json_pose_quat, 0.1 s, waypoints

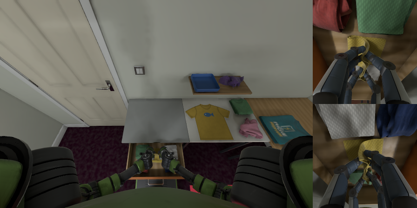R 264 -43 746, 1 14 -99, -100 -2 -1, 0, tips 0 -6 147, 12 6 148, -12 6 148. L 264 35 746, 2 -13 -99, 100 1 2, 0, tips 0 6 147, 12 -7 148, -12 -5 148. Base. Head 0 55. Camera 103 0 1760, 57 0 -82, 0 -100 0
{"right": {"position": [0.264, -0.043, 0.746], "rotation": [0.054, -0.712, 0.699, 0.045], "gripper": 0.000, "thumb": [0.000, -0.006, 0.147], "index": [0.012, 0.006, 0.148], "middle": [-0.012, 0.006, 0.148]}, "left": {"position": [0.264, 0.035, 0.746], "rotation": [0.055, 0.704, 0.707, -0.041], "gripper": 0.000, "thumb": [0.000, 0.006, 0.147], "index": [0.012, -0.007, 0.148], "middle": [-0.012, -0.005, 0.148]}, "base": [0.000, 0.000, 0.000], "head": [-0.001, 0.959]}

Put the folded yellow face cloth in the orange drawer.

{"right": {"position": [0.280, -0.044, 0.710], "rotation": [0.048, -0.711, 0.699, 0.050], "thumb": [0.000, 0.010, 0.138], "index": [0.012, -0.008, 0.142], "middle": [-0.012, -0.007, 0.142]}, "left": {"position": [0.280, 0.034, 0.710], "rotation": [0.051, 0.703, 0.708, -0.049], "gripper": 0.001, "thumb": [0.000, -0.011, 0.138], "index": [0.012, 0.007, 0.141], "middle": [-0.012, 0.007, 0.141]}, "base": [-0.001, 0.000, 0.000], "head": [-0.007, 0.961]}
